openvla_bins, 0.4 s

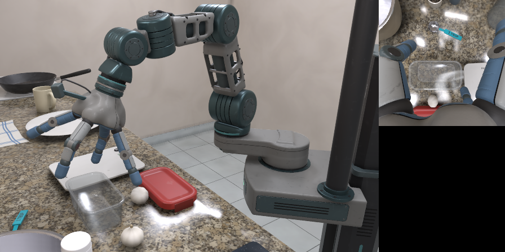R -228 78 716, -38 92 11, 13 -6 99, 141, tips 0 -80 158, 124 0 138, 0 80 158, -124 0 138. Camera 452, 0 -93 -36

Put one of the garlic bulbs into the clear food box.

157 131 141 150 96 93 173 128 139 128 128 128 128 128 117 128 128 128 128
